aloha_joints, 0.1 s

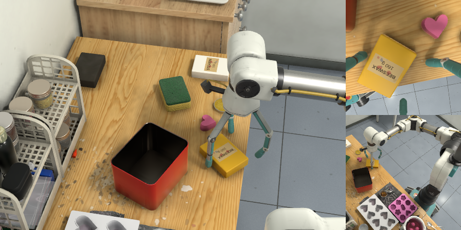R joints 81 13 -81 102 74 -98 140, 550 86 19, 0 0 -100, 59 -80 0, 115, tips 0 -83 200, 47 27 199, -47 27 199. Torso joints 243. Camera -333 237 1081, 68 0 -73, -1 -100 0
[1.408, 0.230, -1.416, 1.778, 1.299, -1.712, 2.440, 0.66, 0.000, -0.083, 0.200, 0.047, 0.027, 0.199, -0.047, 0.027, 0.199, 0.243]

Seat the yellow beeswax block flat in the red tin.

[1.408, 0.230, -1.416, 1.778, 1.299, -1.712, 2.440, 0.63, 0.000, -0.083, 0.200, 0.043, 0.026, 0.199, -0.042, 0.025, 0.199, 0.243]
